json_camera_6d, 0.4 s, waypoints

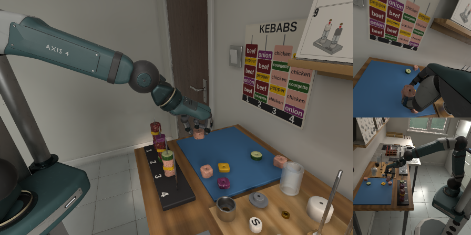R 68 42 561, 16 71 69, 97 0 -23, 17, tips 15 23 124, 15 67 126, 7 44 66. Base. Camera 406, -9 -91 -41
{"arm": {"position": [0.068, 0.042, 0.561], "rotation": [0.164, -0.704, 0.691, 0.974, 0.003, -0.227], "gripper": 0.017, "thumb": [0.015, 0.023, 0.124], "index": [0.015, 0.067, 0.126], "middle": [0.007, 0.044, 0.066]}, "base": [0.000, 0.000, 0.000]}

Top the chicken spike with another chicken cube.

{"arm": {"position": [-0.011, 0.020, 0.514], "rotation": [0.197, -0.700, 0.687, 0.967, 0.024, -0.253], "gripper": 0.002, "thumb": [0.016, 0.030, 0.123], "index": [0.016, 0.061, 0.123], "middle": [0.007, 0.045, 0.064]}, "base": [0.000, 0.000, 0.001]}
